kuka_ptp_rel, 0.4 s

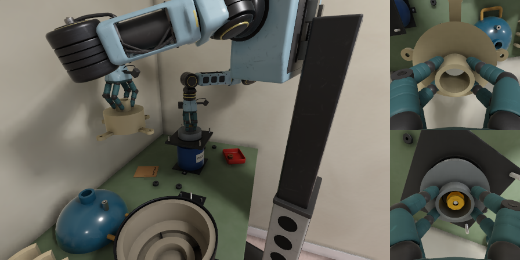R joints 38 23 -67 95 43 -91 -77, 412 -64 223, 0 0 -100, -74 67 0, 44, tips 20 -30 130, 19 30 131, -19 31 131, -19 -31 130. L joints 61 54 -62 106 75 -98 -34, 466 245 396, 0 0 -100, -17 99 0, 30, tips 18 23 130, 19 -23 130, -19 -24 130, -19 24 130. Torso joints 929. Base. Camera -152 631 594, 56 -73 -40, -80 -61 -1

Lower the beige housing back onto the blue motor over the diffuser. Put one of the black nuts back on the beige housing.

R: PTP_REL {A1 0.37, A2 -0.41, A3 4.12, A4 10.52, A5 1.55, A6 -10.86, A7 15.48}
R: GRIP(44.0)
R: SET_thumb({thumb_x -0.8, thumb_y 4.8, thumb_z 1.0})
R: SET_index({index_x 0.0, index_y -6.4, index_z 0.6})
R: SET_middle({middle_x 0.0, middle_y -7.0, middle_z 0.6})
R: SET_ring({ring_x 0.0, ring_y 6.5, ring_z 0.6})
L: PTP_REL {A1 -0.05, A2 0.14, A3 0.03, A4 0.21, A5 0.03, A6 0.03, A7 0.07}
L: GRIP(14.5)
